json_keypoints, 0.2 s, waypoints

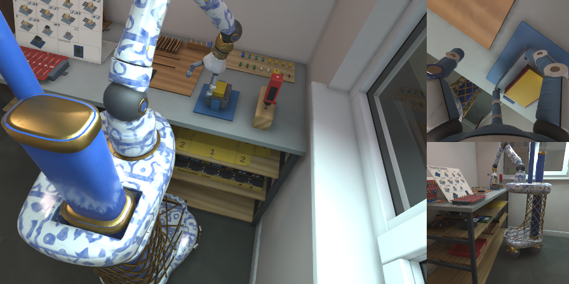R 440 -134 953, 0 29 -96, 1 -96 -29, 115, tips 0 -71 146, 56 28 148, -56 28 148. Base. Camera -395 -291 1628, 62 6 -78, 22 -97 10
{"arm": {"points": [440.0, -168.9, 1068.0, 440.0, -69.1, 973.1, 440.8, -198.2, 933.4], "thumb": [0.0, -71.2, 146.4], "index": [56.1, 28.2, 148.1], "middle": [-56.2, 27.7, 148.1]}, "base": [0.0, 0.0, 0.000]}

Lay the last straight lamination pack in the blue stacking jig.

{"arm": {"points": [440.3, -168.5, 1067.8, 440.6, -75.9, 970.6, 441.9, -190.8, 935.4], "thumb": [0.0, -71.3, 146.4], "index": [41.3, 25.9, 148.9], "middle": [-40.7, 25.7, 148.9]}, "base": [-0.1, 0.0, 0.000]}
